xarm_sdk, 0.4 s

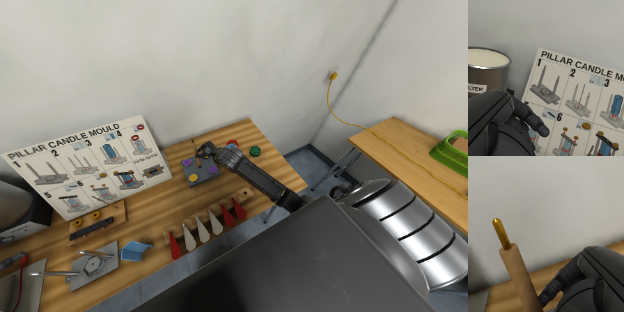R 545 -82 127, 39 73 -56, 87 -50 -4, 4, tips 13 27 104, 14 49 105, 5 38 53, -9 36 47, -18 35 43. L 383 389 251, 40 -71 -58, -87 -50 1, 30, tips 13 -10 105, 13 -69 106, 6 -37 62, -8 -34 56, -18 -33 50. Base. Head -27 54. Camera 117 -32 654, 53 -28 -80, -46 -89 0
right.set_servo_cartesian([544.5, -82.3, 126.7, -175.8, -55.5, 56.8])
right.set_gripper_position(39)
right.move_thumb(13.0, 27.2, 104.4)
right.move_index(13.8, 49.1, 105.2)
right.move_middle(5.4, 38.0, 53.0)
right.move_ring(-8.6, 36.0, 46.8)
right.move_little(-18.3, 34.9, 43.1)
left.set_servo_cartesian([382.9, 389.4, 250.9, 179.4, -54.9, -59.7])
left.set_gripper_position(318)
left.move_thumb(12.7, -9.9, 104.7)
left.move_index(12.8, -68.5, 105.5)
left.move_middle(5.6, -36.7, 61.8)
left.move_ring(-8.5, -34.2, 55.6)
left.move_little(-17.9, -32.7, 49.8)
base.move(0.0, 0.0, 0.0)
head.move(-27.5, 53.5)

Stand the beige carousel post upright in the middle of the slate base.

right.set_servo_cartesian([545.2, -81.3, 117.2, -175.8, -55.5, 56.8])
right.set_gripper_position(0)
right.move_thumb(15.1, 40.2, 100.3)
right.move_index(15.3, 38.1, 101.2)
right.move_middle(5.4, 38.0, 52.9)
right.move_ring(-8.8, 35.3, 47.1)
right.move_little(-17.9, 34.9, 43.2)
left.set_servo_cartesian([382.8, 389.2, 251.0, 179.5, -54.9, -59.8])
left.move_thumb(12.5, -9.9, 104.7)
left.move_index(12.1, -68.9, 105.5)
left.move_middle(5.6, -37.4, 61.3)
left.move_ring(-8.5, -34.2, 55.3)
left.move_little(-17.7, -32.7, 49.8)
base.move(0.0, 0.2, 0.0)
